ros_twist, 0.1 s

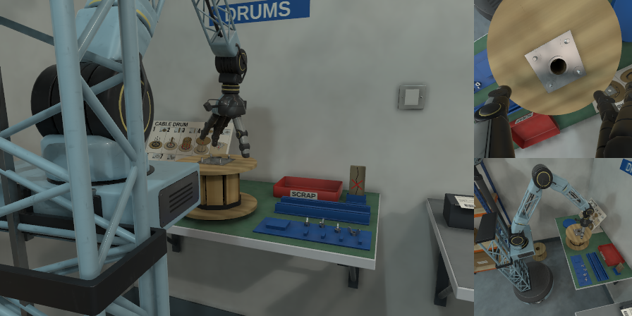R 709 9 1040, 4 6 -100, 58 81 7, 152, tips 0 -91 177, 30 124 157, 0 89 178, -30 125 157. Base. Camera -392 -371 1231, 93 30 -20, 30 -95 -1

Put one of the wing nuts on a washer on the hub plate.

twist: {linear: {x: -0.029, y: -0.088, z: 0.009}, angular: {x: 0.00, y: 0.00, z: 0.16}}
gripper: {position: 0.141}
thumb: {thumb_x: 0.000, thumb_y: 0.033, thumb_z: 0.000}
index: {index_x: 0.000, index_y: 0.000, index_z: 0.000}
middle: {middle_x: 0.000, middle_y: -0.032, middle_z: -0.003}
ring: {ring_x: 0.000, ring_y: 0.000, ring_z: 0.000}
cmd_vel: {linear: {x: 0.000, y: 0.000}, angular: {z: 0.00}}
